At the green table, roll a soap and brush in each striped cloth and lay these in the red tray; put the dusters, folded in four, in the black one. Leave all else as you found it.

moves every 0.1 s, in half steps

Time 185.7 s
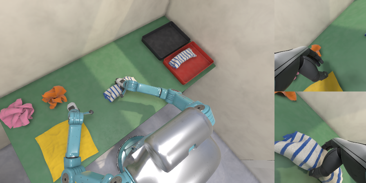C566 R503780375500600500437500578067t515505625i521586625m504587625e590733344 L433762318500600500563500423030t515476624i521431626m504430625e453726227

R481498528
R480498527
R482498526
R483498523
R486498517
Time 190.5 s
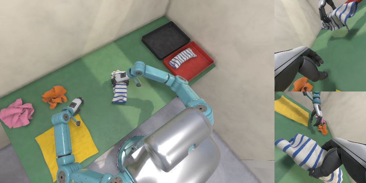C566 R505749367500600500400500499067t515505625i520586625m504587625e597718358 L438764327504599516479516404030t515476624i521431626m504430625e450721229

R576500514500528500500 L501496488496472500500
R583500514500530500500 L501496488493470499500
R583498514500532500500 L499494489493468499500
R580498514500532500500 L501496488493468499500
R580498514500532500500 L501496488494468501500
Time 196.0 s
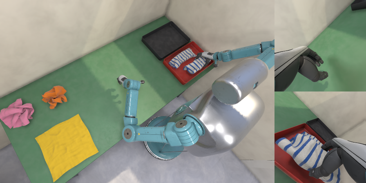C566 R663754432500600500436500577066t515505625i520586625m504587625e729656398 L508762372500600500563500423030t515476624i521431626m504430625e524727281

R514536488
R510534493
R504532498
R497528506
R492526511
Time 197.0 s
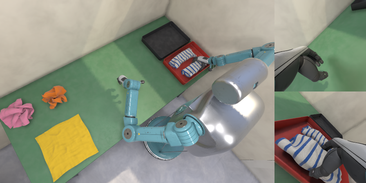C566 R663771434500600500436500577066t515505625i520586625m504587625e729672402 L508762372500600500563500423030t515476624i521431626m504430625e524727281

R489518513
R490518515
R489518513
R489518513
R489518513
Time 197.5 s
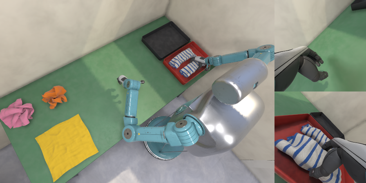C566 R660776437500600500436500577066t515505625i520586625m504587625e728679404 L508762372500600500563500423030t515476624i521431626m504430625e524727281

R487516514
R489514513
R492512511
R493510508
R495508507
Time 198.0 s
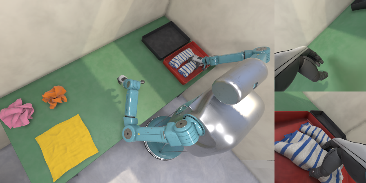C566 R658780440500600500436500577066t515505625i520586625m504587625e726685405 L508762372500600500563500423030t515476624i521431626m504430625e524727281

R496506505
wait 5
R500504500
Rt501527497i500484499m500492499
Rt500512500i501496500m500499500
Rt500497500i501507500m500507500
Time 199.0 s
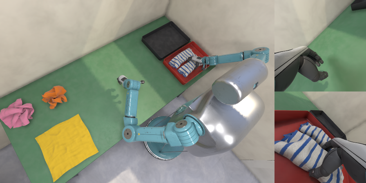C566 R657781441500600501436500577067t515505624i520586625m504587625e726686405 L508762372500600500563500423030t515476624i521431626m504430625e524727281

Rt500493500i501510500m500509500
Rt500491500i501511500m500509500
Rt500494500i500506500m500504500
Rt500498500i500501500
Ri499500500
Rt500505501i500497501m500498500
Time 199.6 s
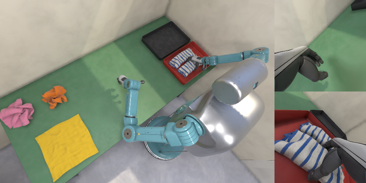C566 R657781441500600500436500577084t515497625i521596626m504597625e726686405 L508762372500600500563500423030t515476624i521431626m504430625e524727281

Rt500511501i500494501m500496500
Rt500515501i500491501m500495500
hold
Rt500506500m500497500
Rt500501499i500498499
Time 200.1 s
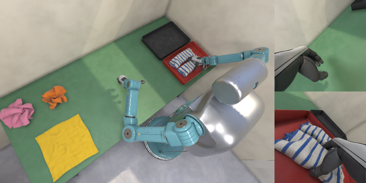C566 R657781441500600500436500577068t515507626i521590626m504592625e726686405 L508762372500600500563500423030t515476624i521431626m504430625e524727281

Rt500499499i500500499
R499500498t500499499
Ri500499500m500498500
R499500498m500497500
Ri500498500
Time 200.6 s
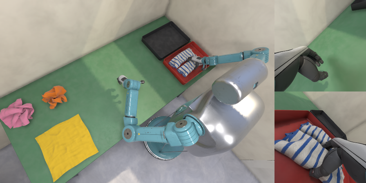C566 R657781441500600500436500577069t515505624i521589626m504590625e726686405 L508762372500600500563500423030t515476624i521431626m504430625e524727281

hold
hold
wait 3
R500486500
R500472500
R500458500
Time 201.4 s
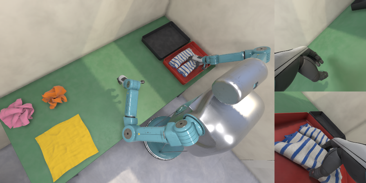C566 R657778440500600500436500577070t515504624i521589626m504589625e726684405 L508762372500600500563500423030t515476624i521431626m504430625e524727281

R499450498
R496446497
R492448498t500497500i500502500m500503500
R484454495t500492500i500507500m500508500
R474458494
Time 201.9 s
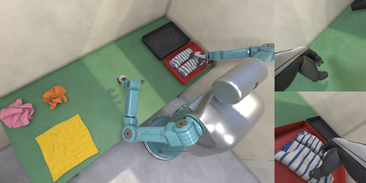C566 R654764440500600500436500577076t515501624i521593626m504593625e728676404 L508762372500600500563500423030t515476624i521431626m504430625e524727281

R468460492
R467460493
R469468494
R477476494
R487486498
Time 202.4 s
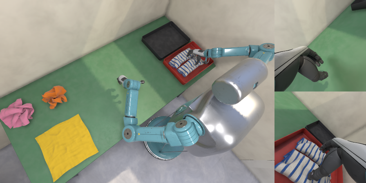C566 R647756438500600500436500577083t515497624i521595626m504596625e727676405 L508762372500600500563500423030t515476624i521431626m504430625e524727281

hold
hold
hold
R482502487500494500500t500506500i500495500m500494500 L503500501500508500500t500505500i500495500m500495500
R462502471500486500500t500512500i500490500m500489500 L505500502500516500500t500510500i500490500m500490500
R443502458500480500500t500512500i500489500m500488500 L506500503500522500500
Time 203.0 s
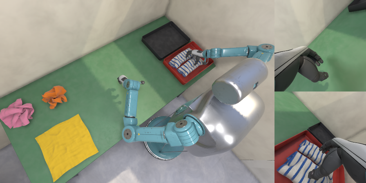C566 R643755435500600500433500574073t515502624i521591626m504591625e726680406 L508762372500600500559500419038t515479624i521426626m504426625e523727280

R432500450500476500500t500512500i500489500m500488500 L509500504500528500500
R428502446500474500500t500504500i500498500m500499500 L511500503500530500500
R428502446500472500500t500513499i500493499m500496499 L510500501500530500500
R427502444498472501500t500502500i500497500m500498500 L509500504500530500500
R427502444498474501500t500506500i500494500m500496500 L509500504500530500500
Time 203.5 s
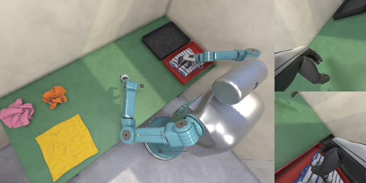C566 R626756422500600500418500558050t515516624i521580625m504582625e717697410 L511762373500600500538500407050t515486624i521421626m504421625e521724278

R428502446500474500500t500497500i500500501 L509500504500530500500
R428502446500474500500i500501500 L509500504500530500500
R428502446500474500500e431548515 L511500503499530498500
R428502443500472500500 L511500503499530498500
R435504439501472502500 L512500505500532500500
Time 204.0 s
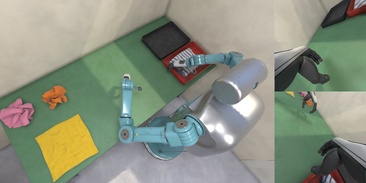C566 R604756406501600500406500534050t515515624i521579625m504579625e698712413 L514762374500600500508500400050t515486624i521421626m504421625e519721279

R442506434501472502500 L513502507500532500500
R450510429500472500500 L514506509500530500500
R456512422498472501500 L516508509502530499500
R459514420498472501500 L516508509502532499500
R461514419500472500500 L516508509500532500500
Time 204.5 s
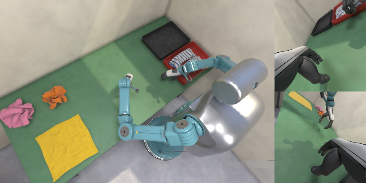C566 R591759386500600500400500508050t515514624i521580625m504579625e682722412 L518763377500600501478501402050t515486624i521421626m504421625e518720283

R462514421500470500500 L516510509498532501500
R461514419500470500500 L516510509500532500500
R461514419500472500500 L515508510500530500500
R461514419498472501500e436514482 L516508509500530500500
R459514420498470501500 L517508511500532500500
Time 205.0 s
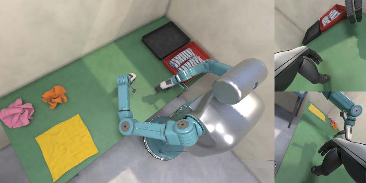C566 R581763367500600500401500484050t515514624i521580625m504579625e665728407 L522765379500600500454500411050t515486624i521421626m504421625e519720289

R462514421500470500500 L517508511500532500500
R461514419500472500500 L515508510500532500500
R461514419498472501500 L516508509500532500500
R461514419498470501500 L516510509500530500500
R463514422500472500500 L515508510500530500500
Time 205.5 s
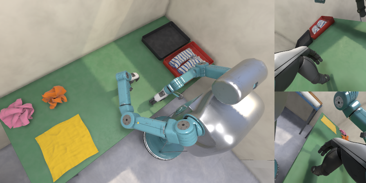C566 R570767343500600500411500455050t515514624i521580625m504579625e647731398 L526768382500600500428500431050t515486624i521421626m504421625e521719298

R467510434500476500500 L514506509500526500500
R475508450498482501500 L510504506500520500500
R485504472499490503500 L506504503
L503502501500504500500
R500500500500500500500 L500500500
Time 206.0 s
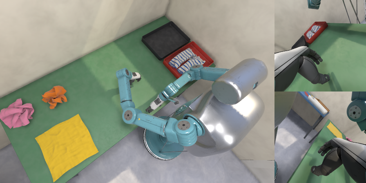C566 R564769331500600500418500443050t515514624i521580625m504579625e638731392 L529769383500600501418500443050t515486624i521421626m504421625e523718304

hold
B500501500
B500504500
B501510500
B501517500
